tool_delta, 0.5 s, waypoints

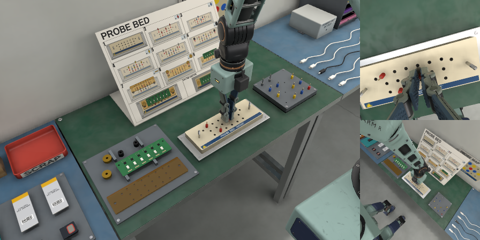R 111 635 619, 0 100 0, 83 0 56, 6. Base. Camera 690, -4 72 69, 100 5 0

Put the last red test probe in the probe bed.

R500500499500500500515
